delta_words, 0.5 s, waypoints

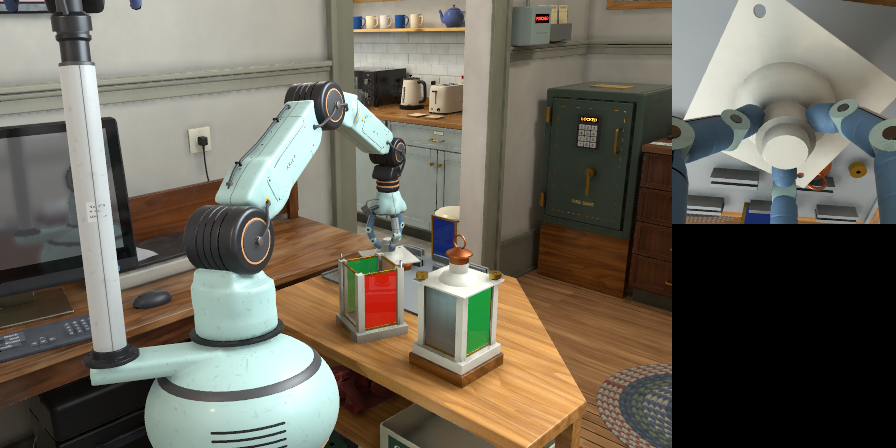R 124 566 1620, 1 100 0, -32 0 95, 30, tips 0 -22 145, 20 12 146, -20 12 146. Base. Camera 693, -1 30 95, 100 3 0

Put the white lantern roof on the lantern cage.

R left 8 up 66 near 39 cw 41 close 15t500534478i459476465m541476464
